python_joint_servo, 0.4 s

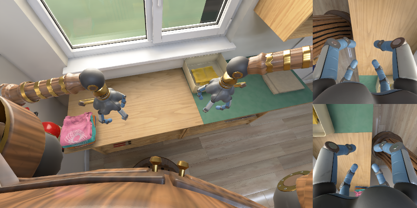R joints 50 106 -123 129 80 -52 -76, 512 -220 1102, 2 4 -100, -90 44 0, 79, tips 0 -50 179, 50 0 179, 0 49 179, -50 0 179. L joints 81 73 -113 147 62 -91 -46, 373 274 1099, 1 -4 -100, 42 91 -3, 80, tips 0 50 179, 49 0 179, 0 -50 179, -50 0 179. Torso joints 552. Base. Camera 98 16 1778, 47 7 -88, 15 -99 0
right.servo_j([0.867, 1.842, -2.150, 2.250, 1.399, -0.907, -1.327])
right.gripper.move(0.079)
right.move_thumb(0.000, -0.050, 0.179)
right.move_index(0.050, 0.000, 0.179)
right.move_middle(0.000, 0.049, 0.179)
right.move_ring(-0.050, 0.000, 0.179)
left.servo_j([1.420, 1.267, -1.965, 2.570, 1.080, -1.585, -0.804])
left.gripper.move(0.080)
left.move_thumb(0.000, 0.050, 0.179)
left.move_index(0.049, 0.000, 0.179)
left.move_middle(0.000, -0.050, 0.179)
left.move_ring(-0.050, 0.000, 0.179)
torso.move(0.552)
base.move(0.000, 0.000, 0.000)

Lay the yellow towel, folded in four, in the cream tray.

right.servo_j([0.874, 1.841, -2.152, 2.247, 1.401, -0.902, -1.338])
left.servo_j([1.408, 1.264, -1.962, 2.570, 1.080, -1.592, -0.794])
left.move_index(0.050, 0.000, 0.179)
base.move(-0.015, 0.043, -0.002)
